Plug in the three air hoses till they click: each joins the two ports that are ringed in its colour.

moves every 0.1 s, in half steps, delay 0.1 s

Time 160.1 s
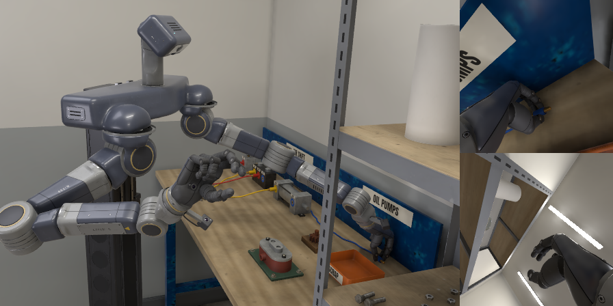C515 R504563446555481419532415541026t515527624i524568625m507568625r490540566l479539560e389605479 L629676590500600500410500456009t514468624i524446625m506443624r490458556l478459551e543605624

Le485530488
L498502502e486530486
Le486528484
Le484526482
Le484524480
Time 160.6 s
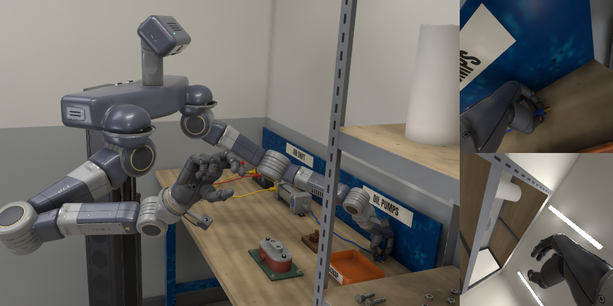C515 R504563446555481419532415541026t515527624i524568625m507568625r490540566l479539560e389605479 L629676590500600500410500456009t514468624i524446625m506443624r490458556l478459551e539613621

Le484522478
Le484520478
Le485516476
Le487516474
Le487514474
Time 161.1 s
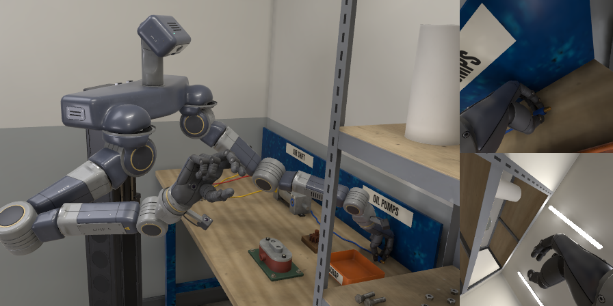C515 R504562446555481419532415541026t515527624i524568625m507568625r490540566l479539560e389605479 L629676590500600500410500456009t514468624i524446625m506443624r490458556l478459551e535618615

Le487512472
Le487508472
Le487508470
Le489506471
Le489502471
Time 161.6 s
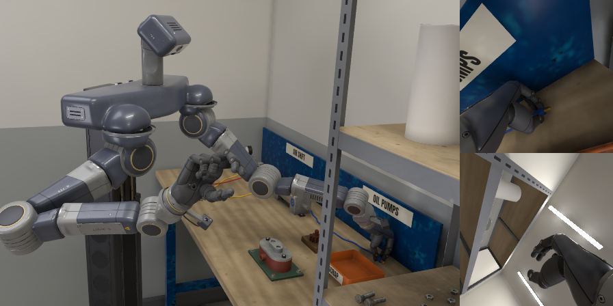C515 R504563446555481419532415541026t515527624i524568625m507568625r490540566l479539560e389605479 L629676590500600500410500456009t514468624i524446625m506443624r490458556l478459551e532621609

Le489500471
Le491498471
Le491498471
L498492504
L498476502
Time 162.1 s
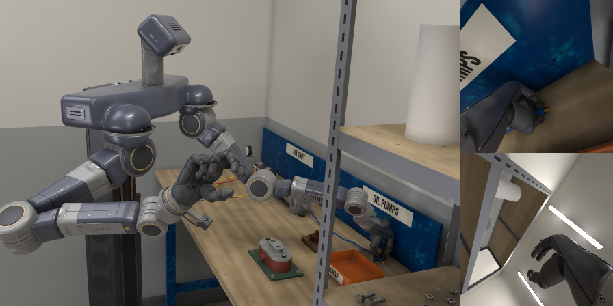C515 R504563446555481419532415541026t515527624i524568625m507568625r490540566l479539560e389605479 L629676590500600500410500456009t514468624i524446625m506443624r490458556l478459551e529621602

L500452502
L498430502
L498410502
L500394502
L497376508500500498500
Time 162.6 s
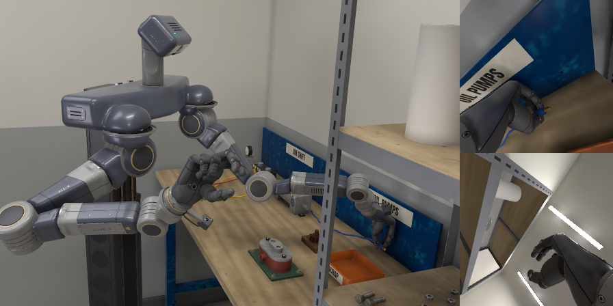C515 R504563446555481419532415541026t515527624i524568625m507568625r490540566l479539560e389605479 L629661590500600500410500456009t514468624i524446625m506443624r490458556l478459551e529620600

L490362517502500496500
L477364544505502493500t508451470i493527485r499499500l500499500
L463380578506502485500
L452396601509502479500
L447402611511502477500
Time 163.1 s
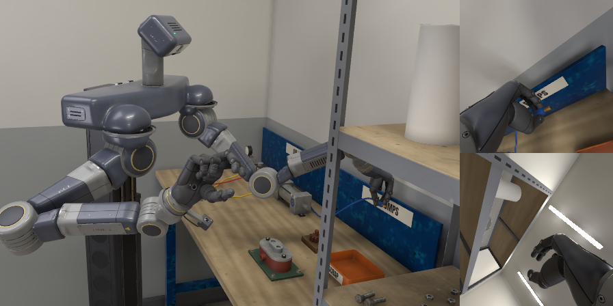C515 R505563446555481419532415541026t515527624i524568625m507568625r490540566l479539560e389605479 L624624602510599503410511457009t514468624i524446625m506443624r490457556l478458551e530620602

L446406612511502477500
L446406612511504477500
L446406612511504477500
L447406611511502475500
L447406609511502475500
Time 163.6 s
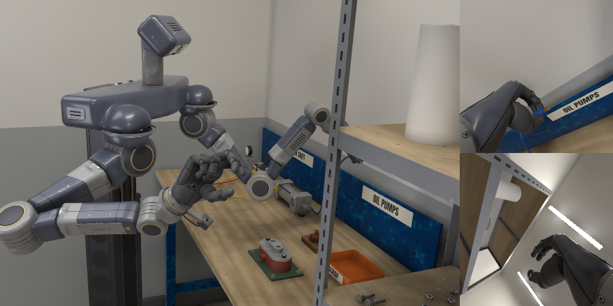C515 R505563446555481419532415541026t515527624i524568625m507568625r490540566l479539560e389605479 L611600629530595511414532462009t514468624i523446625m506443624r489457556l478458551e530624610

L447406611511502477500
L449406611511502477500
L449406609511504475500
L447406609511504475500
L447404607511502475500
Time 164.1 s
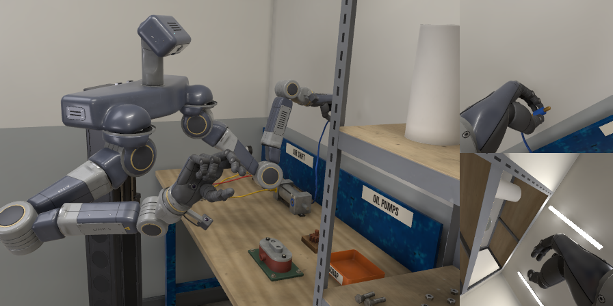C515 R505563446555481419532415542026t515527624i524568625m507568625r490540566l479539560e389605479 L598573659552583519423555468009t514468624i523445625m506443624r489457556l478458551e536617623

L450396601511502477500
L453388591511502477500
L459378576509502479500
L465368558506500481500e520396553
L469370543506500483500
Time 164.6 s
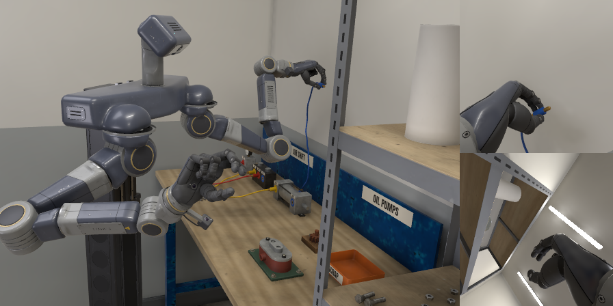C515 R505562446555481419532415542026t515527624i524568625m507568625r490540566l479539560e389605479 L586543686569568525436573476009t514468624i523445625m506443624r489457556l478458551e543597643

L470380531506500487500
L462404536505498491500
L448428548503496492500
L434458561503496494500
L425486570500496496500
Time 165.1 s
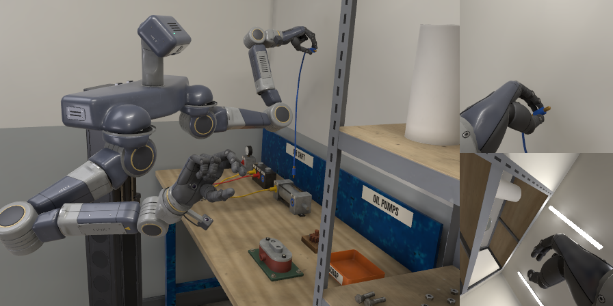C515 R505563446555481419532415542026t515527624i524568625m507568625r490540566l479539560e389605478 L576513697575559529445581479009t514468624i523445625m506444624r489457556l478458551e543573655

L423504571500494496500
L423510571502494498500
L421512571502494500500t507452471i494528484
L421512569500494500500
L421512569e461486544
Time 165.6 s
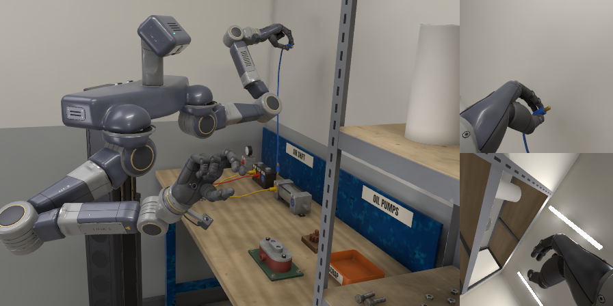C515 R505562446555481419532415542026t515527624i524568625m507568625r490540566l479539560e389605478 L556514717575557533448582477009t514468624i523446625m506444624r489457556l478458551e534568669

L421514569500496500500
L421512571500494500500
L423512571500494500500
L421512569500494500500
L422514567500494500500
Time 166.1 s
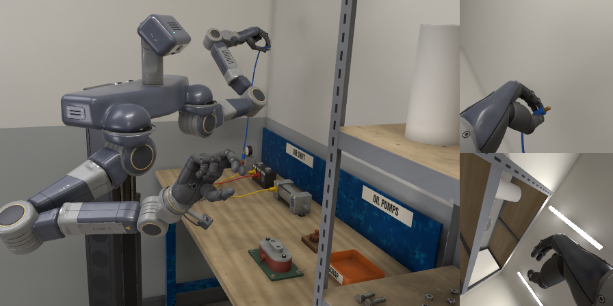C515 R505562446555481419532415542026t515527624i524568625m507568625r490540566l479539560e389605478 L533518739574557536449582474009t514468624i523446625m506444624r489457556l478458551e517565684

L427530556498488504500
L433552538493478507500
L464576500487470511500e515552496
L506592448482466514500e556578466
L538600414480462518500e573598444
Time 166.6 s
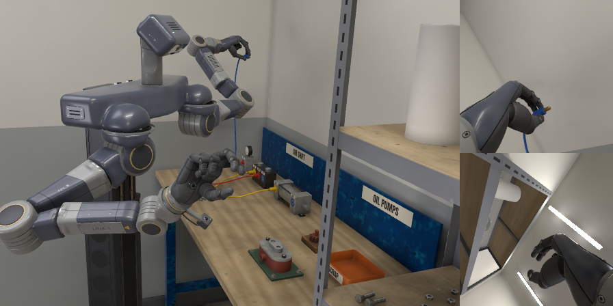C515 R504562447555481419532415542026t515527624i524568625m507568625r490540566l479539560e389605478 L517533748562564544450576459009t514468624i523446625m506444624r489457556l478458551e516576685

L550602399480460520500e575598424
L550604397478460520500e569596409
L548606399476460517500
L542608402476462515500
L537612406474462515500
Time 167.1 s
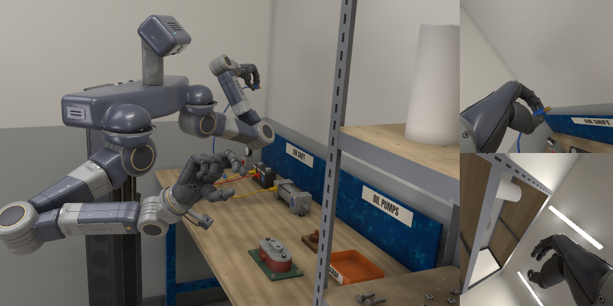C515 R505563446555482419533415541026t515527624i524568625m507568625r490540566l479539560e389606478 L528559724535580548460559430009t514468624i523446625m506444624r489457556l478458551e530599666

L531616409474462513500
L524622414475464511500
L516626419475464509500e457588384
L507628424473464505500e442578390
L500630430473464503500e427568403
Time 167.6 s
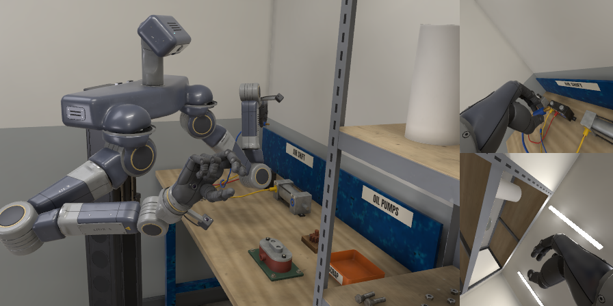C515 R505563446555482419532415541026t515527624i524568625m507568625r490540566l479539560e389606478 L535593699511593536484537409009t514468624i523446625m506444624r489457556l478458551e525628636

L493632437473464503500e412560423
L491634439474466501500
L491636441474466499500
L490610452480472500500
L493552477488486501500
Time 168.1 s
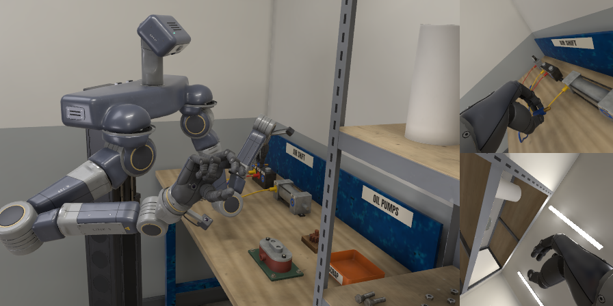C515 R504563446555481419532415541026t515527624i524568625m507568625r490540566l479539560e389605479 L534630680501599515515514402009t514468624i523446625m506443624r489457556l478458551e499645618

L498512496494496499500
hold
hold
L498498502
L498502500
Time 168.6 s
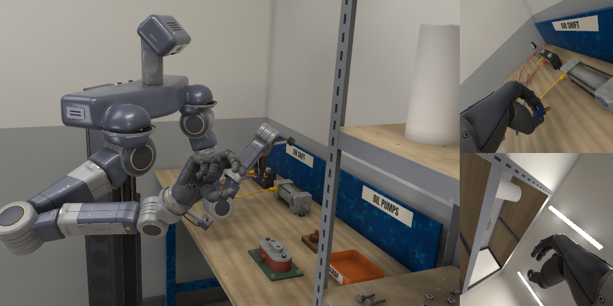C515 R505563446555481419532415541026t515527624i524568625m507568625r490540566l479539560e389605478 L533637676500600510522509403009t514468624i523446625m506443624r489457556l478458551e494646617

L496536485494492499500
L494572469488482501500
L492574467486480500500
L493556475490486499500
L495530487494492499500
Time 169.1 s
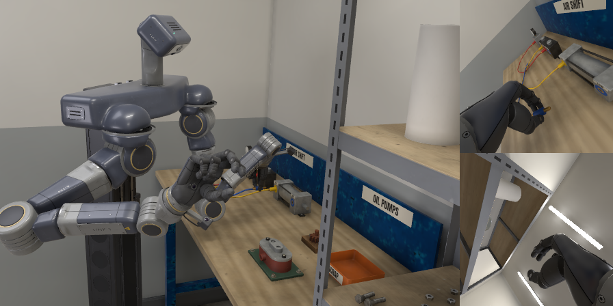C515 R505563446555481419532415541026t515527624i524568625m507568625r490540566l479539560e389605478 L532649671500600503531503405009t514468624i523446625m506443624r489457556l478458551e486648617

hold
L498500502
hold
hold
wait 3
L515508508500498500500
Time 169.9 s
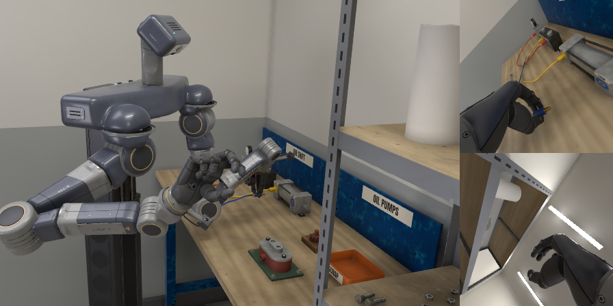C515 R505563446555481419532415541026t515527624i524568625m507568625r490540566l479539560e389605478 L532653669500600500535500406009t514468624i523446625m506443624r489457556l478458551e483648618

L533520514500496500500
L550532522498492502500
L561536529498490502500
L561534529500490502500
L555530525500492502500
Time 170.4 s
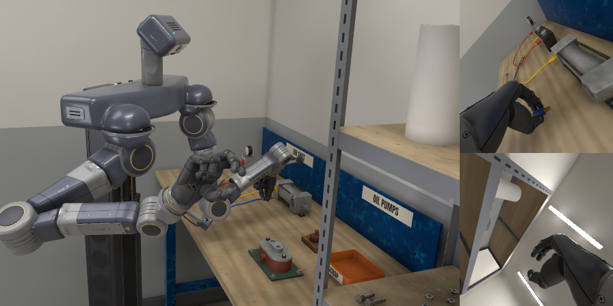C515 R504563446555481419532415541026t515527624i524568625m507568625r490540566l479539560e389605478 L542659673499600499540500408009t514468624i523446625m506443624r489457556l478458551e493646616

L546522522
L536516516500498500500
L527510511
L519506508
L511502505
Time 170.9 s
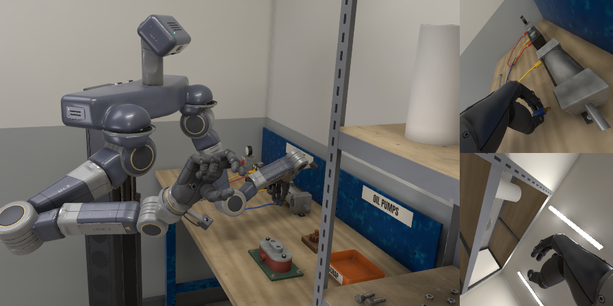C515 R505563446555481419532415542026t515527624i524568625m507568625r490540566l479539560e389605479 L555666678497600499544500410009t514468624i523446625m506443624r489457556l478458551e505642617

hold
hold
Lt507452472i494528483
hold
L509500505500498498500
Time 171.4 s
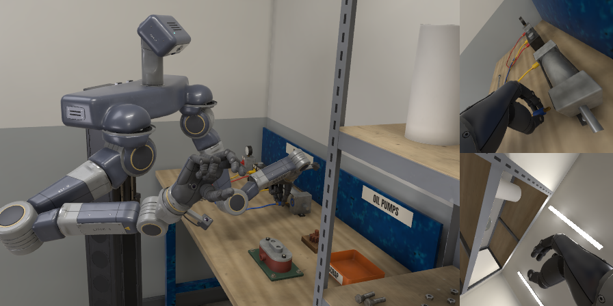C515 R504563446555481419532415541026t515527624i524568625m507568625r490540566l479539560e389605479 L556666679497600499543500410009t514469624i523446625m506443624r489457556l478458551e506642617

L519498508
L519498508500498500500
L515500506
L513500506
L509498505
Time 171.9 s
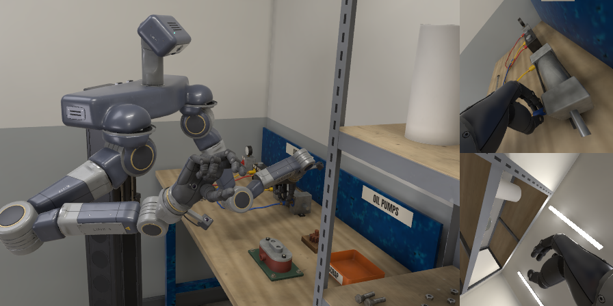C515 R505563446555481419532415541026t515527624i524568625m507568625r490540566l479539560e389605479 L561666681498600499545500411009t513469624i523446625m506443624r489457556l478458551e511639618

L507498505
L510500503
hold
L506498501
hold
hold
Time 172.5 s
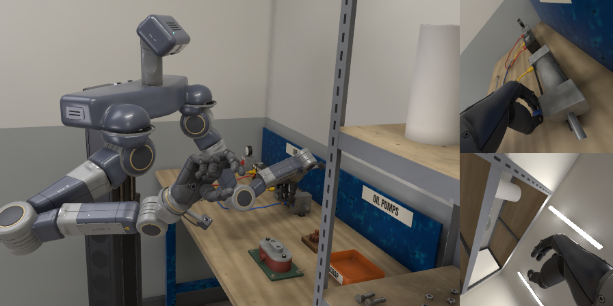C515 R504563446555481419532415541026t515527624i524568625m507568625r490540566l479539560e389605478 L562666681497600499545500411009t512468624i523447625m506443624r489457556l478458551e512639618

L510498503
L516498504
L520498502t511452472m498524485
L522498501
hold
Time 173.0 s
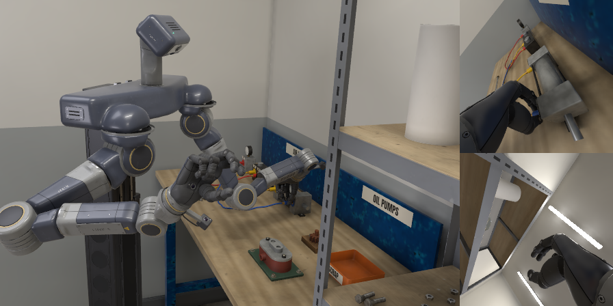C515 R504562446555481419532415541026t515527624i524568625m507568625r490540566l479539560e389605478 L563666682497600499546500411009t511468624i523447625m506443624r489457556l478458551e514638618

hold
L512498501
L510498503
hold
hold
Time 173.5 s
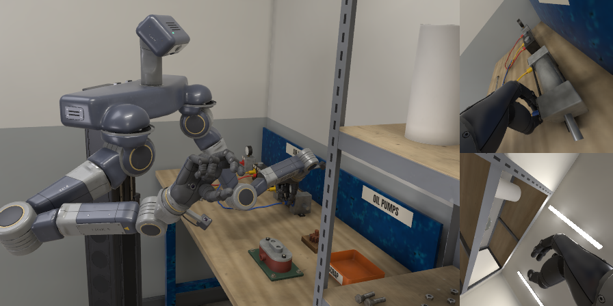C515 R504563446555481419532415541026t515527624i524568625m507568625r490540566l479539560e389605478 L563666682497600499546500411009t511468624i523447625m506443624r489457556l478458551e514638618

hold
L504500500t506473490i497514493m499513493
L498500498t500499500i500501500m500501500
L498500498t499501500i500499500m500499500
Lt499502499i501498500m500497500
L498498500t499502499i500497499m500496499
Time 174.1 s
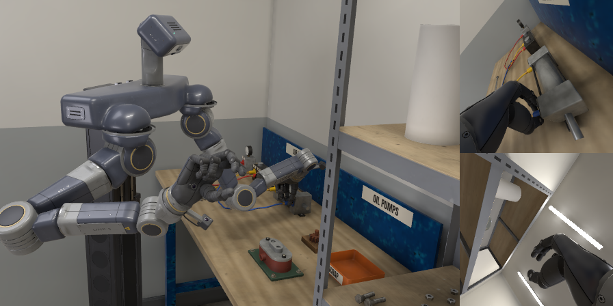C515 R505563446555481419532415541026t515527624i524568625m507568625r490540566l479539560e389605479 L563666681498600499545500411013t512471624i523445625m506442625r489457556l478458551e512638618

L496498500500502500500t501506500i500490500m500492500r500501502l500501501
L494498497500512498500t502508501i500484500m500488501r500500504l501502505
L494500497503522494500t503506500i500488500m500491501r500501504l500501503
L492500499502516496500t503502500i500494500l501501506
L492500499r501503504l501501504
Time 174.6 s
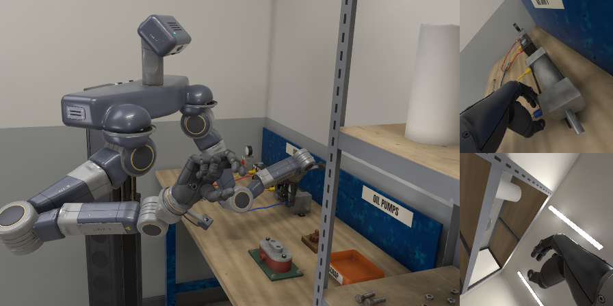C515 R505563446555481419532415541026t515527624i524568625m507568625r490540566l479539560e389605479 L563666681500600500537500407033t513478624i523430625m507430625r490458560l478460554e509640618

L492500497
L492500497r500501505l500500502
L492500497r500500502l500500501
L494500497r500500502
Lr500500501
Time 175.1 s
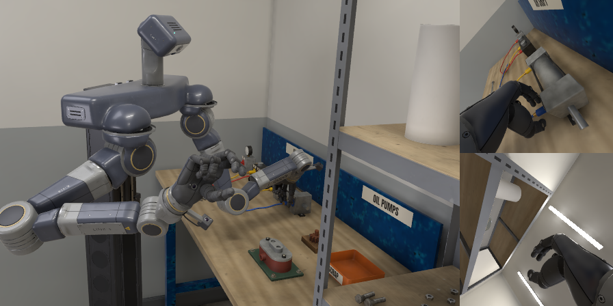C515 R505563446555481419532415541026t515527624i524568625m507568625r490540566l479539560e389605479 L561666680500600501535501406034t515478624i523429625m507429625r490460565l478461559e506642617

hold
hold
L494500499t500496500i500504500m500505500
L492502497
Lt500496500i500504500m500505500
Lt500497500i500504500m500505500
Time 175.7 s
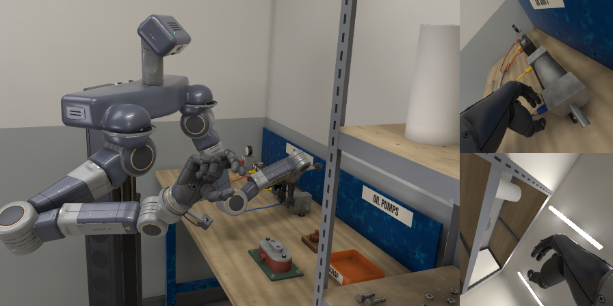C515 R505563446555481419532415541026t515527624i524568625m507568625r490540566l479539560e389605479 L560666679500600500535500406028t515475624i523432625m507432625r490460566l478461559e505642617

Lt500497500i500504500m500505500
Lt500497500i500504500m500505500
Lt500497500i500504500m500505500
Lt500497500i500504500m500505500
Lt500496500i500504500m500505500
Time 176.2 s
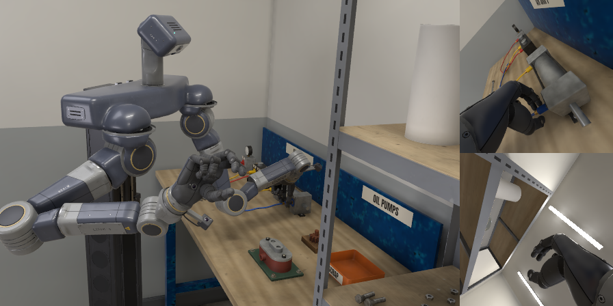C515 R505563446555481419532415541026t515527624i524568625m507568625r490540566l479539560e389605479 L560666679500600500535500406018t515471624i523437625m507440625r490460566l478461559e505642617

Lt500496500i500505500m500505500
Lt500496500i500503500m500503500
Lt501491497i499504498m499505497r500499499
Lt503471488i498514494m499514492r500499498l501500498
Lt506456474i496523489m498522486r500500497
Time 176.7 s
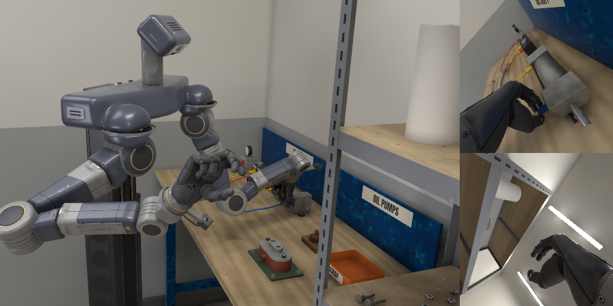C515 R505563446555481419532415541026t515527624i524568625m507568625r490540566l479539560e389605479 L560666679500600500535500406010t515468624i523441625m506444625r490460566l478461559e505642617

L510498501500502498500t507452469i495526487m497525484r500500497l501500497
L524498503500504496500r500500497
L532498502501506494500t508453470i494526487r500500497l500500498
L540498499501508494500i494527487m497526484r500500497l500500498
L546498499503508494500t509452469m497527483r500500497l500499498
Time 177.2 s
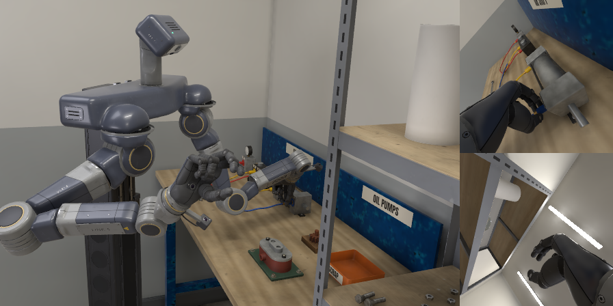C515 R504562446555481419532415541026t515527624i524568625m507568625r490540566l479539560e389605478 L561666679500600500534500406007t514465623i524442625m507444625r490460562l479461556e506642617

L544500499501506494500i494529486l500499498
L543498497m497528483r500499497l500499498
hold
L538500498i495531485m498529482l500499498
L534500500500506496500r499499499
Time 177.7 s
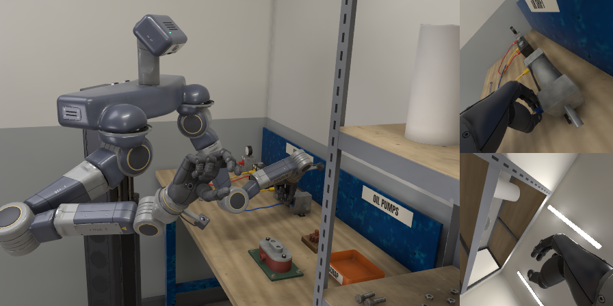C515 R503562446555481419532415541026t515527624i524568625m507568625r490540566l479539560e390605478 L563666680501600501533500406007t511464623i523440626m506443626r490459557l479459552e508641617

L524500501500504498500
L512502501500502498500
L504502502500500498500t511452468i494531484m498530481r500498499
L500502502498500500500
L500502502
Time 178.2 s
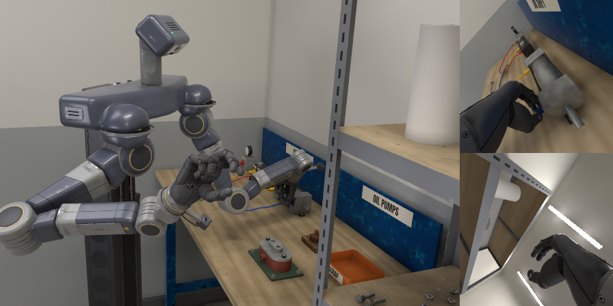C515 R504562446555481419532415541026t515527624i524568625m507568625r490540566l479539560e389605479 L562666680500600501534501406007t512465623i524441626m506444626r490458556l478459551e507641617

hold
hold
L498500502500500500500 B500500500
hold
L500500502
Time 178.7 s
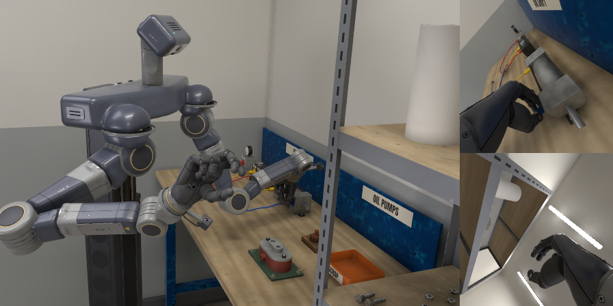C515 R504563446555481419532415541026t515527624i524568625m507568625r490540566l479539560e389605479 L562666680500600500535500406007t513465623i525442626m506444626r490457556l478459551e507641617

hold
L498500502500500500500
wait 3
Lt510451469i493529485m497528482
Lt509455474i494526487m497525484r500501501l500500501
L498502502500502498500t505475490i497511495m499510493r500502504l501501503
Lt502501500i499496499m500493498r500502507l501502507
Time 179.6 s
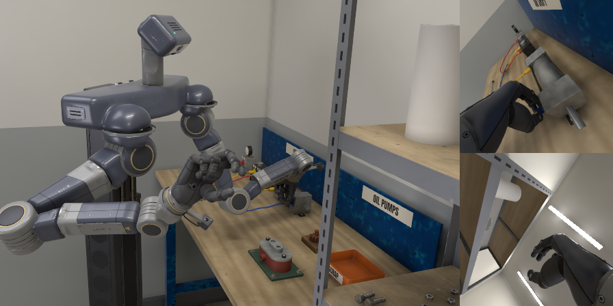C515 R505563446555481419532415541026t515527624i524568625m507568625r490540566l479539560e389605479 L562666680500600500535500406008t513466624i524442626m507444626r490458557l478459552e507641617

L498502502500502500500t502508501i500491499m500488499r500502508
Lt502510501i500491500m500488500
Lt502509501i500493500m499492501r500501503l500500502
Lt500503500i500498500m499498500l500500502
Lr500500501
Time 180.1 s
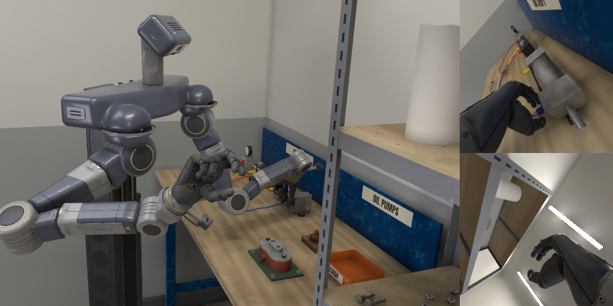C515 R505563446555481419532415541026t515527624i524568625m507568625r490540566l479539560e389605479 L562666680500600500534500406029t516475625i524432625m506431625r490460565l479461559e507641617

Lt500499500i500501500m500501500
Lt500499500
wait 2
L496486500
L492462497
L486434496
L477410493
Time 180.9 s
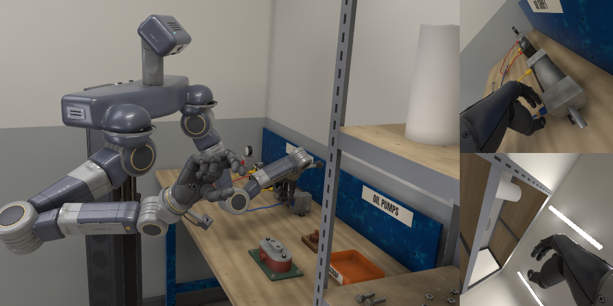C515 R505563446555481419532415541026t515527624i524568625m507568625r490540566l479539560e389605479 L561662680500600500534500406027t515474624i524433625m506432625r490460566l479461560e508641617

L470398494500496500500
L468396498500490500500e552468486
L475418511500476500500e568452472
L485454528500458502500e574440472
L493482539500448502500e573434480
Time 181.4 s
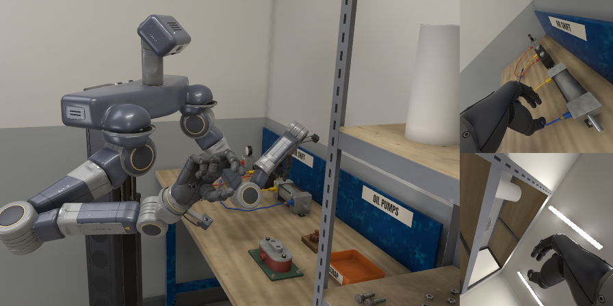C515 R504563446555481419532415541026t515527624i524568625m507568625r490540566l479539560e389605479 L554636680501600500547500412027t515474624i524433625m506432625r490460566l479461560e523630613

L497496542500446500500e568430488
L497500544500446500500e564426500
L495500544500444500500e561420513
L495500540500448500500e552422522
L498500534500456500500e541430525
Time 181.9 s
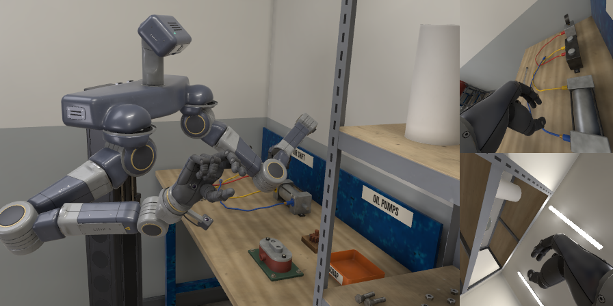C515 R505563446555481419532415541026t515527624i524568625m507568625r490540566l479539560e389605479 L553635690500600500582500443027t515474624i524433625m506432625r490460566l479461560e538614613

L499500526502466500500e531442524
L498498520502476500500e520458520
L499498512500486500500e511472513
L497500506
hold
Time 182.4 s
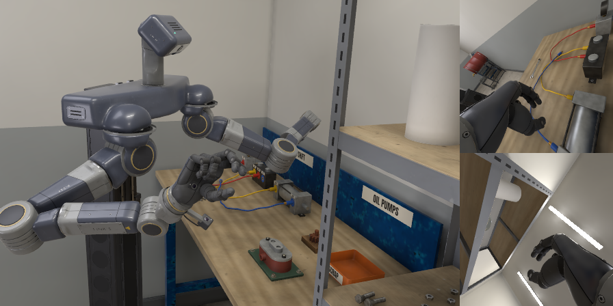C515 R505562446555481419532415542026t515527624i524568625m507568625r490540566l479539560e389605479 L554635697500600500595500469027t515474624i524433625m506432625r490460566l479461560e546599619

hold
hold
hold
B500501501
B496508510
B488518527
